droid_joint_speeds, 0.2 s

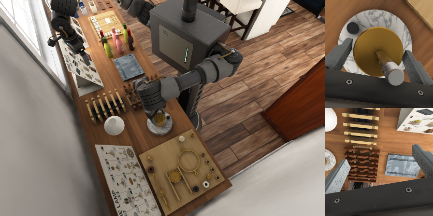R joints 140 40 -130 108 -75 33 149, 483 -345 418, 0 0 -100, 0 -100 0, 110. L joints 93 -15 -130 107 -69 7 129, 341 88 90, -8 40 -91, 98 19 0, 88. Torso joints 821. Base. Camera 678 430 1079, -36 -33 -87, -69 72 0

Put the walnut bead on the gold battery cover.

[0.00, 0.01, 0.00, 0.01, 0.00, 0.00, 0.00, 0.00, 0.11, -0.08, 0.13, -0.04, -0.06, 0.16, 0.02, 0.20, 0.000, 0.000, 0.000, 0.00]
